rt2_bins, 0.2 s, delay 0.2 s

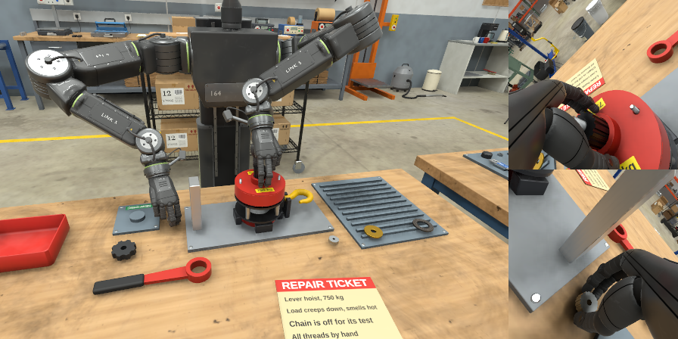R 429 -224 14, 0 0 -100, 97 26 0, 21, tips 13 19 105, 20 53 106, 5 54 106, -8 34 55, -18 33 50. L 463 -3 138, 1 1 -100, -100 -1 -1, 55, tips 13 -4 104, 20 -72 105, 5 -72 105, -8 -35 48, -18 -34 44. Base. Camera 1068 -187 508, -84 24 -49, 25 97 4

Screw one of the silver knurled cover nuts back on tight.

0 128 128 140 128 128 128 245 128 129 128 128 128 128 128 128 128 128 128 127 128 128 128 128 128 135 128 128 124 66 128 127 128 128 128 128 128 128 128 128 128 128 128 128 128 128 128 128
